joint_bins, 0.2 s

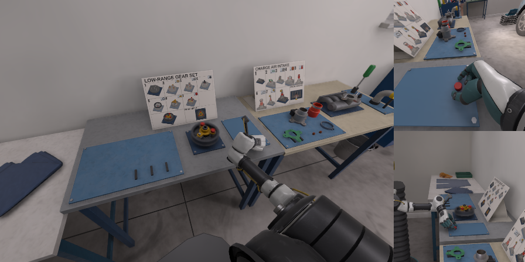R joints -2 37 85 -17 -77 144, 394 -620 17, 56 -36 -74, -54 -84 0, 20, tips 15 22 124, 15 72 126, 6 44 74, -10 40 66, -21 39 60. Torso joints 401. Base. Head -33 43. Camera 65 -51 640, 61 -39 -69, -54 -84 0

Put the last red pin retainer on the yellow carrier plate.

129 127 126 127 130 128 54 128 128 128 128 128 128 128 128 128 128 128 128 128 128 128 128 128 128 128 128 128
